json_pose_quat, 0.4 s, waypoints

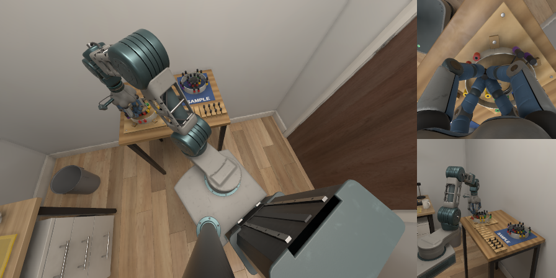R 575 158 80, 0 -2 -100, 92 -40 0, 8, tips 0 -18 157, 13 0 156, 0 9 153, -11 0 157. Base. Camera -9 126 651, 37 -27 -89, -59 -81 0
{"arm": {"position": [0.575, 0.158, 0.080], "rotation": [0.006, 0.835, 0.550, -0.005], "gripper": 0.008, "thumb": [0.000, -0.018, 0.157], "index": [0.013, 0.000, 0.156], "middle": [0.000, 0.009, 0.153], "ring": [-0.011, 0.000, 0.157]}, "base": [0.000, 0.000, 0.000]}

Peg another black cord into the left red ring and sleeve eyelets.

{"arm": {"position": [0.553, 0.167, 0.074], "rotation": [0.001, 0.836, 0.549, -0.003], "gripper": 0.000, "thumb": [0.000, -0.004, 0.149], "index": [-0.009, 0.000, 0.143], "middle": [0.000, -0.003, 0.145], "ring": [0.011, 0.000, 0.143]}}
